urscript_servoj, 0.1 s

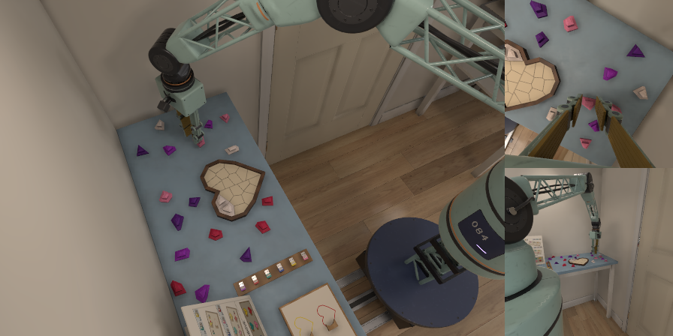R joints 44 65 63 1 53 -65, 755 -689 73, -1 2 -100, 36 -93 -2, 36. Torso joints 202. Base. Camera 860 -8 986, -22 -45 -87, -90 43 1
servoj([0.7631, 1.1331, 1.0993, 0.0117, 0.9265, -1.1421])
rq_move(203)
set_torso([0.202])
set_base([0.000, 0.000, 0.0000])

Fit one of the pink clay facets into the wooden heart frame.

servoj([0.7594, 1.1349, 1.1195, -0.0019, 0.8867, -1.1322])
set_base([0.000, 0.000, -0.0001])
